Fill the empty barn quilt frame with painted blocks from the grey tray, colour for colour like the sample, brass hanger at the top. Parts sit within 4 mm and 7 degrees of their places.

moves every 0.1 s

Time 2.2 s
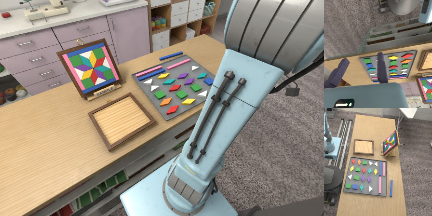C551 R584604347500600499418499443072e533519293 E466551

hold
B500495500
B500483500
B500468500
B500456500
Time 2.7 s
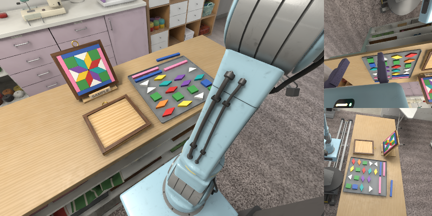C551 R585604347500600499418499443072e531519292 E466551

B500448500
B500447500
B500453500
B500464500
B500481500
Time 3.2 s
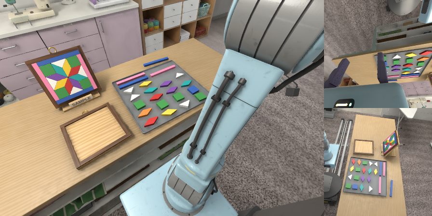C551 R584605347499600499418499443072e532519292 E466551

hold
hold
hold
hold
hold
hold
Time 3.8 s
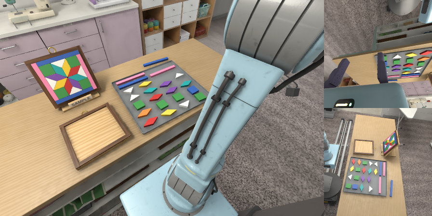C551 R584604347500600499418499443072e533519293 E466551

E501500
E514495
E537487
E560480
E566478
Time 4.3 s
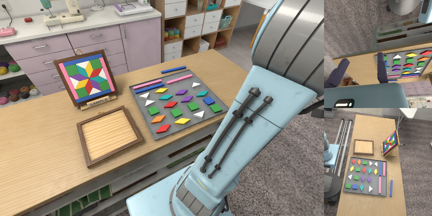C547 R603606331500600499410499457072e543520286 E475548

E550483
hold
hold
hold
hold
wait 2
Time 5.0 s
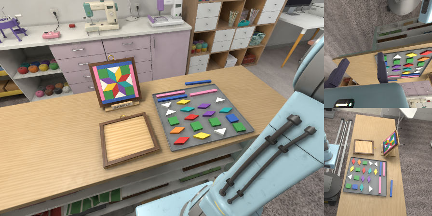C545 R616607316499600499405499469072e551521280 E483545

R498501504500501500460
R496503510500504500460
R490507522500508500460
R485511534500512500500
R479514547500516500500
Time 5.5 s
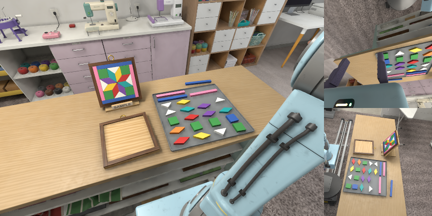C545 R613609323499600499402499478071e552522283 E483545

R477516553500519500460
R475517556501520500466
R475517556501520500500
R476516556500520500500
R475517557500520501500
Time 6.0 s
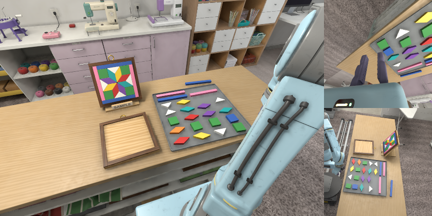C545 R598619355500600499402500518023e556526299 E483545

R475517556501520501500
R475517555501521500500
R475517556500521500500
R475517557500520500500
R475517556501520500500
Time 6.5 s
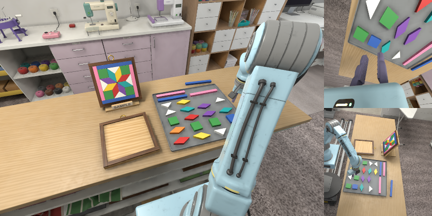C545 R584628386499600499415500553023e555536321 E483545

R475517555501521500500
R475518556500521500500
R475519557500520500500
R475522556501520500500
R476526555501520501500
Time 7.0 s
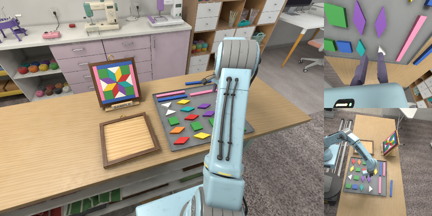C545 R570639416500600500442500581023e547553345 E483545

R477528554500519501500
R479526550500518500500
R482520540501515500500
R486516532501511500500
R493510519501507500500
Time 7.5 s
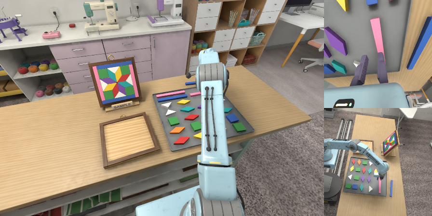C545 R559651440500600499469501595023e542580363 E483545

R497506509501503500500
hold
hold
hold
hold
